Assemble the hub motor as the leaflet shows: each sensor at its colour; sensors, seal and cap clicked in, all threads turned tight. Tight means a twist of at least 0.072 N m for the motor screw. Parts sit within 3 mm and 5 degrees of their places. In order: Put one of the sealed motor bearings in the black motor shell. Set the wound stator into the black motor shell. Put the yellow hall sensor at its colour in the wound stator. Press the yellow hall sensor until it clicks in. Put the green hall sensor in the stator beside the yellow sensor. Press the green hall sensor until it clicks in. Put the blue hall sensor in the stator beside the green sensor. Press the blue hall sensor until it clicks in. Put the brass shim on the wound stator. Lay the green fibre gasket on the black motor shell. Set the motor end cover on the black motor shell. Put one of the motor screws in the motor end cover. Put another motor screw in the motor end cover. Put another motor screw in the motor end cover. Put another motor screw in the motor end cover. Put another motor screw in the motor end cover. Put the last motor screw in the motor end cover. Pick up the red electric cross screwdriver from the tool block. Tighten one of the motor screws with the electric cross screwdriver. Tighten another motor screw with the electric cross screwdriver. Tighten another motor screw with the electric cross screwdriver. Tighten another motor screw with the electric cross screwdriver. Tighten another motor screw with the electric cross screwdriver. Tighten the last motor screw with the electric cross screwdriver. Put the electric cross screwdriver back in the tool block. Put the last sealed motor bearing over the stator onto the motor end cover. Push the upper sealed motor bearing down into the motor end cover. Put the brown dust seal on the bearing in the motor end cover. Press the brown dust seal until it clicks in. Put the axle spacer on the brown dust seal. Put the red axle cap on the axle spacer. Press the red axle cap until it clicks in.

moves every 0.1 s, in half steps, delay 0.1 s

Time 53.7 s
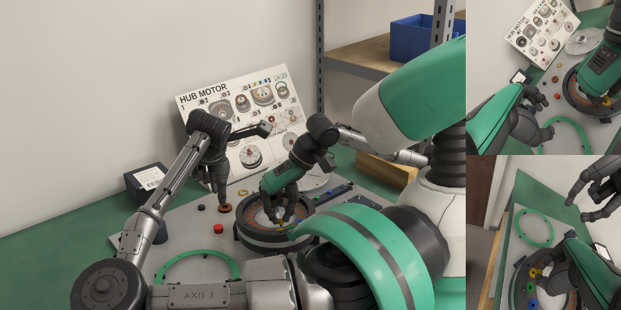C528 R512656467501600500401501487001t515535624i516557625m507545563r490543556l478541551e609645490 L481631462501600499518499402036t515479624i524427625m506428625r490460566l479461560e452610364

R500502500
hold
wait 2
R498502499
R497506497502498501500
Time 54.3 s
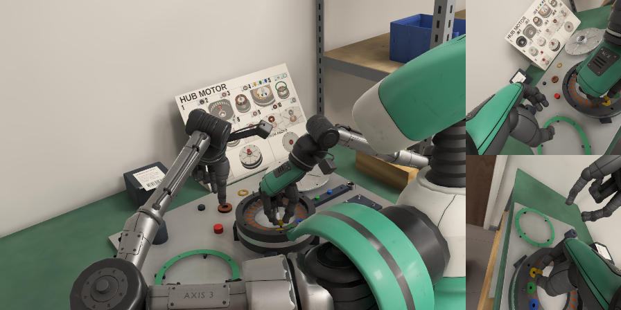C528 R512656467500600500401500487001t515535624i516557625m507545563r490543556l478541551e609645490 L481631462501600499518499402036t515479624i524427625m506428625r490460566l479461560e452610364

R495506496
R497506497
R497506500t503510497l500501500
R500506500
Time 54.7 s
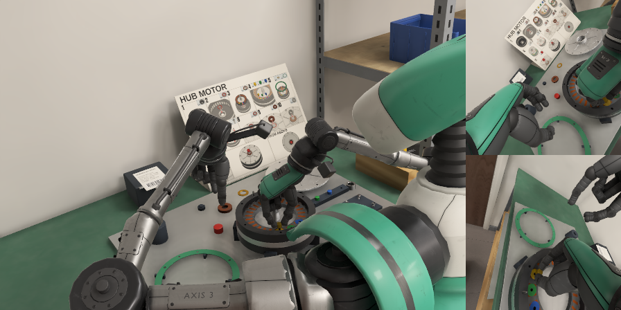C528 R511658466500600501401500487001t516535624i516557625m507545563r490543556l478542551e609645490 L481631462501600499518499402036t515479624i524427625m506428625r490460566l479461560e452610364

R500506500
R500506500
R500506500
R501504498
